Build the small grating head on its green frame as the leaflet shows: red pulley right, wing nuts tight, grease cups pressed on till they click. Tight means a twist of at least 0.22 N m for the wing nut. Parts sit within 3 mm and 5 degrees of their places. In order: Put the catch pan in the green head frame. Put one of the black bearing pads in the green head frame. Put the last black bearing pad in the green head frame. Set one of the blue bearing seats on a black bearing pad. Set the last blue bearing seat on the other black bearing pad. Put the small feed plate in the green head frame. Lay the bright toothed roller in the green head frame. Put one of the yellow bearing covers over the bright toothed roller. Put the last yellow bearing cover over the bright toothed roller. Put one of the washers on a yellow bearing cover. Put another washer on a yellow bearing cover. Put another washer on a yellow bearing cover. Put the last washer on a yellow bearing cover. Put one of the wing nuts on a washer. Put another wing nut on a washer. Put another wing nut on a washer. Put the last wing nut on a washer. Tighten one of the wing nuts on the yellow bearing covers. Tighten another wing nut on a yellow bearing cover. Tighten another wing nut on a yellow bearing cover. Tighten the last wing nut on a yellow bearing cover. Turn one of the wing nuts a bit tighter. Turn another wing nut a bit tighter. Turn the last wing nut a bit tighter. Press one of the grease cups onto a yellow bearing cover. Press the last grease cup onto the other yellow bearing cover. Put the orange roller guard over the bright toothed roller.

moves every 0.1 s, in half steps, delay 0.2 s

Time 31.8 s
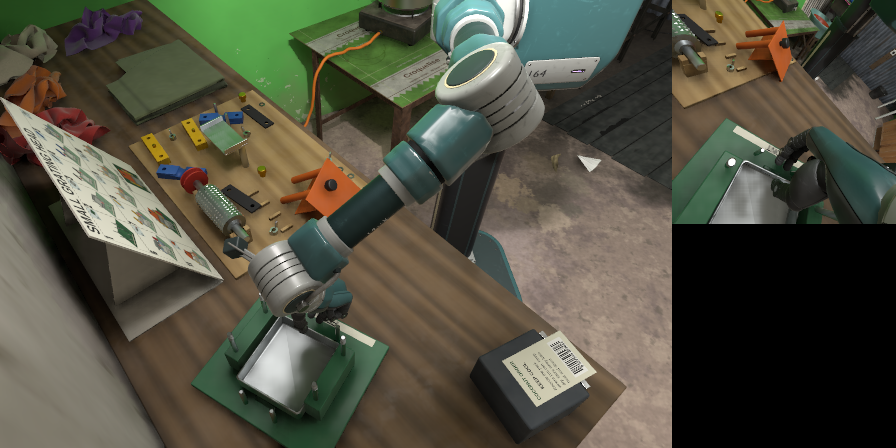C550 R486672342484597482555524580018t515530624i524563626m506563625r490540566l479539560e544581365

Rt500465500i497535500m500480461
Rt501465497i494531496m501489459
Ri494518495m501498471
hold
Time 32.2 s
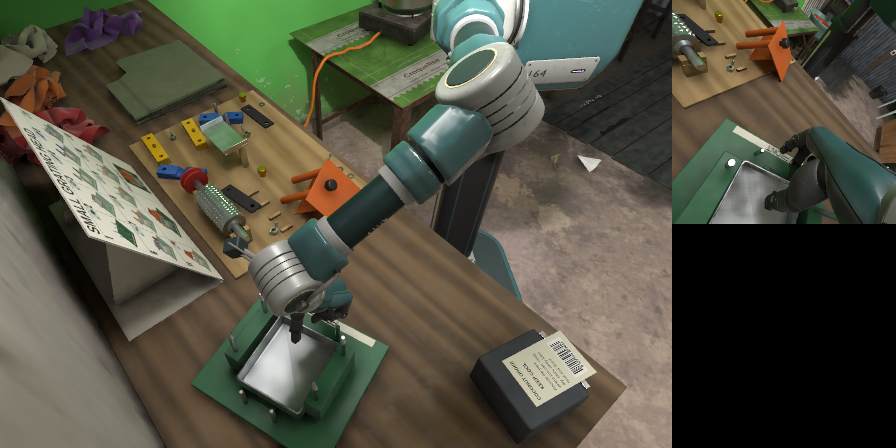C550 R486672342484597482556524580049t515504627i521594628m506543595r490540566l479539560e544581365

hold
hold
R498466516500514498500t499504501i499496500m500500499
R493434536502530498500t499510501i499490500
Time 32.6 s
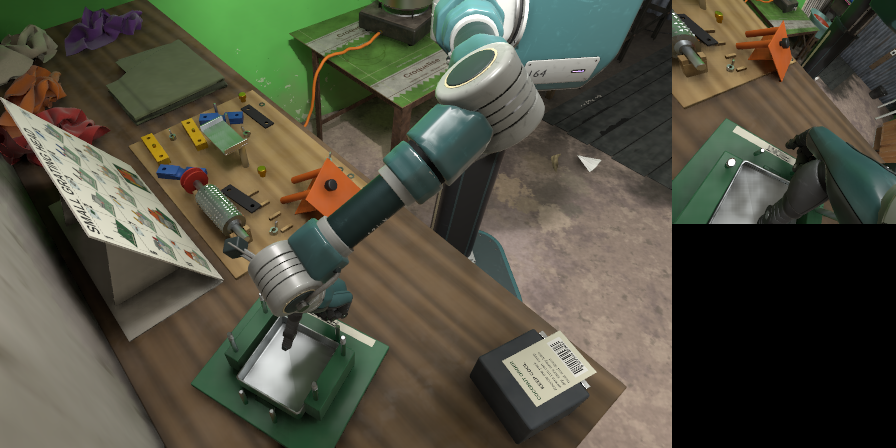C550 R486672342484597482556524580070t515488623i516601625m506543575r490540566l479539560e544581365

R484428572502544498500t500513501i500490500
R477444605502556496500t500512500
R473462619502562496500t500510495i500494491
R473476617502564496500t500511488i500489484
